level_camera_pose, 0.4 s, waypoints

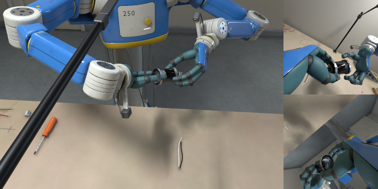R 38 474 555, 89 21 40, -45 57 69, 58, tips 15 10 125, 21 84 126, 4 83 125. L 95 483 579, -89 33 -30, -34 -7 94, 38, tips 16 -19 124, 20 -71 125, 4 -73 125. Base. Camera 742, 0 70 71, 100 0 0
R509619389589521540455557569058t500500500i500500500m500500500 L524621395411533470466493594038t500500500i500500500m500500500 B500500500

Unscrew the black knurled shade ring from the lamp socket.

R509619389589520540457565563047t500504500i500490500m500495501 L524621395410533473467488594023t502471492i499518495m501512497
